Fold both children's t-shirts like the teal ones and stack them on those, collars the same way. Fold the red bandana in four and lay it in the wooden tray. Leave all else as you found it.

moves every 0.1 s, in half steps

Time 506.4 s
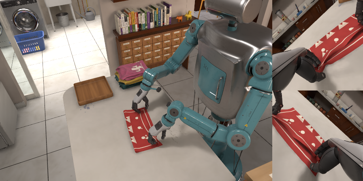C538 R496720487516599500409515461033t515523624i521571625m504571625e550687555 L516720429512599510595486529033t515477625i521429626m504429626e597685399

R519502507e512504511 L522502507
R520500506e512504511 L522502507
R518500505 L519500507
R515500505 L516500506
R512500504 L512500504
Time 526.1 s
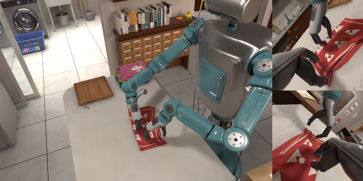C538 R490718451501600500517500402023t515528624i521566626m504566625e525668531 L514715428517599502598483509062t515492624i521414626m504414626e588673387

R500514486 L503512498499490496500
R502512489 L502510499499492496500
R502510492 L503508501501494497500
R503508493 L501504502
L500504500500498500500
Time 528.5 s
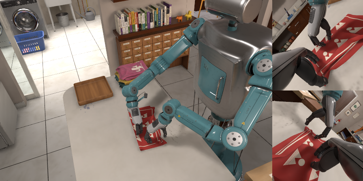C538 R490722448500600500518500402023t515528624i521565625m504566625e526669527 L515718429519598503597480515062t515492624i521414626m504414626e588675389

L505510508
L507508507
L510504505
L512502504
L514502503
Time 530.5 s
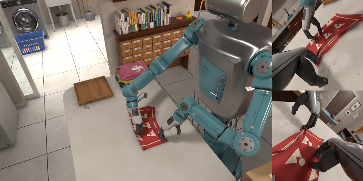C538 R490722448500600500518500402023t515528624i521566625m504566625e526669527 L533719433519598503597481514063t515492624i521414626m504414626e600679385

L520500501
L518498502
L516500502
L510500501
L507500500
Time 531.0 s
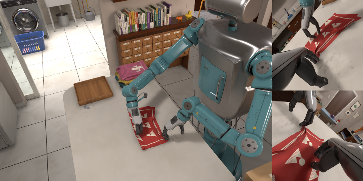C538 R490722448500600500518500402023t515528624i521566625m504566625e526668527 L538719434519598503597480515063t515492624i521415626m504414626e602679384

hold
Rm501500501
hold
Rm501500500
hold
Rm500501500 L500498500t500499500
R501504502 L500494500t500493500i500503500m500502500
R499500503 L499490498t500498500i500501500
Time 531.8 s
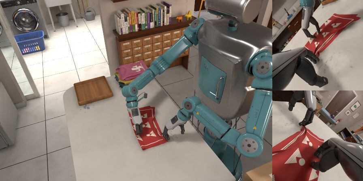C538 R490722448500600500518500402023t515528624i521566625m505566625e526668527 L538718434519598503597480514061t515490624i521415626m504414626e603679384

R501496504 L499486498t500495500i500502500m500502500
R501492504m499501500 L498484501499500503500t500501500m500502500
R499490506m499500500 L497480502
R499490506t501500500 L497480502
R498492508501502502500m500499500 L495482503501500502500
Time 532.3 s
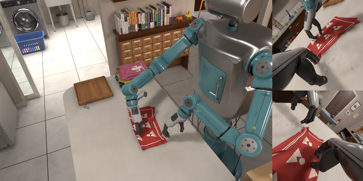C538 R490720450500600500518500402023t515528624i521566625m504566625e526668528 L537714434518598503597482515057t515489624i521417626m504417626e601678384

R497496514 L489488505
R496498519500500500500 L479490509
R495498525 L468492514500502500500
R494498528 L459492517500506500500
R492500532 L454494518
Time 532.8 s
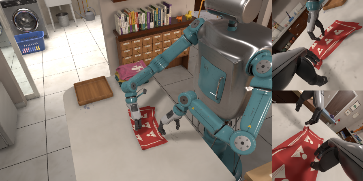C538 R489719455500600500518500402023t515528624i521566625m504566625e525669533 L531711437518598503598482513057t515489624i521417626m504417626e595677387

R492500532 L451494520500504500500
R494500530 L452496522498504501500
R496500527 L459498522
R495502522 L465502520500502500500
R496504519 L472508519
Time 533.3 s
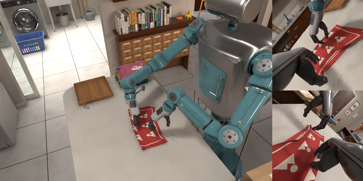C538 R487719462500600500518500402023t515528624i521566625m504566625e526670539 L519710442518598502598482510057t515489624i521417626m504417626e586676394

R497506517 L475514516
R498508516 L478518517502500499500
R499508510 L481520515501500497500
R500508507 L484520513
R499506506 L488516510
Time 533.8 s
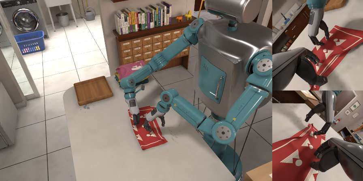C538 R486721466500600500518500402023t515528624i521566625m504566625e526670541 L514715446520598502598480510057t515489624i521417626m504417626e582676399

R501506504 L493512507502500499500
L496508505
L498504501500500500500
hold
hold
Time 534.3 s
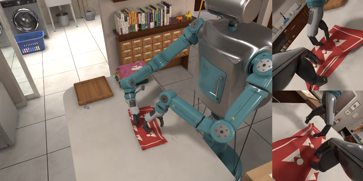C538 R486722466500600500518500402023t515528624i521566625m504566625e526670542 L513717447520598502597480510057t515489624i521417626m504417626e581676400

hold
hold
R500502500
R500504500
R500506500
Ri500499500
hold
hold
Rt499500500
hold
Rm501501500
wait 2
Rm500501500 L501502502
L502506503
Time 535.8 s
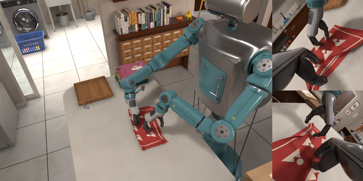C538 R486722466500600500518500402023t515528624i521566625m505566625e526671541 L513717447520598502597480510057t515489624i521417626m504417626e581676400

L505510504
Rm499500500 L508512505
L510510505
L513506506
L516502506
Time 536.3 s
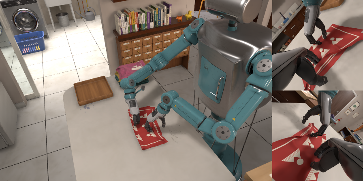C538 R486722466500600500518500402023t515528624i521566625m504566625e526671541 L516719448520598502597480510057t515489624i521417626m504417626e583678400

L516502506
L519502507
L520500509e506502494
L522498507
R499506503 L522498507
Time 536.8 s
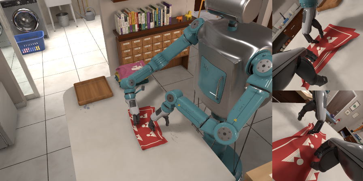C538 R486722466500600500518500402023t515528624i521566625m504566625e526671541 L521719450520598502597480510057t515489624i521417626m504417626e585679399

L522500507
L522500507
L522502507
L522502507
Ri500500499 L523500509
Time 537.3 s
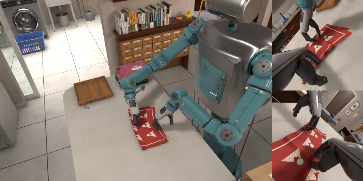C538 R486722466500600500518500402023t515528624i521566625m504566625e526671541 L527719453520598502597480510057t515489624i521417626m504417626e588681399

L523500509
L522500507
L519500507
Ri500500501m501500500 L515500505
L512498504
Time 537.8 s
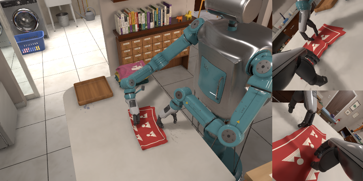C538 R486722466500600500518500402023t515528624i521566625m504566625e526671541 L532719454520598502597480510057t515489624i521417626m504417626e590682399

L511490502499500503500
L511482502
L510478501499500506500
L506476498499500506500
L504480499501500504500
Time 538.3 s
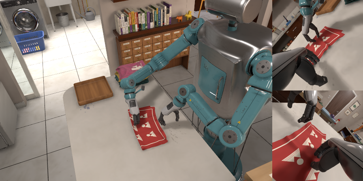C538 R486722466500600500518500402023t515528624i521565625m505566625e526671542 L534714455516599501598484510057t515489624i521417626m504417626e591682399

L502486499
hold
Rt500499500i500501500 L500498500
hold
Rm499500500
hold
R500504500 L497500499498498501500t500496500i500505500m500505500
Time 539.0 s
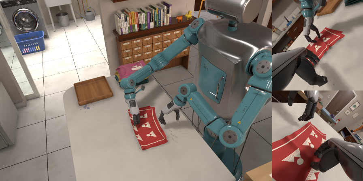C538 R486722466500600500518500402023t515528624i521566625m504566625e526671542 L534713455515599502598485510057t515489624i521417626m504417626e591682398

R500502500t500499501 L497498499
R500498500 L496496501500496500500i500501500m500501500
R501492502 L496494501500494500500t501488499i500506499m500504499
R500488500 L493492500500492500500t500498500i500502500m500502500
R500484500 L491492501500490500500t500501500i500501500m500501500
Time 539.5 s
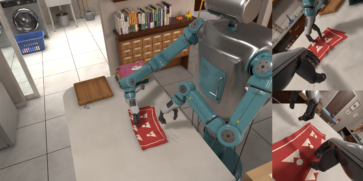C538 R486720466500600500518500402024t515527625i521566625m504566625e526670542 L533711455515599502598485515042t515481624i521424625m504423625e590682400

R500480500t500501499 L488490500500488500500i500498500
R498480501 L487490502500486500500t500503500
R498480501 L485488503500484500500
R500480500 L482490502500482500500e482494516
R500480500t500494500i500506500m500506500 L481490503500482500500
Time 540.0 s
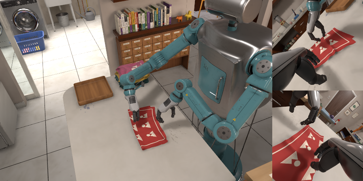C538 R486715466500600500518500402023t515528624i521566625m504566625e525669543 L529708455515599504595485529047t515485624i521422625m504422625e587682404

R497482499500502500500t500488500i500511500m500511500 L479490504501482502500
R497484502499504498500t500488500i500511500m500511500 L479492504501482502500
R495484503501504497500 L476492504501480502500
R493484504501506497500t500497500 L477492505502480503500
R492484505501508494500 L476492506502480506500
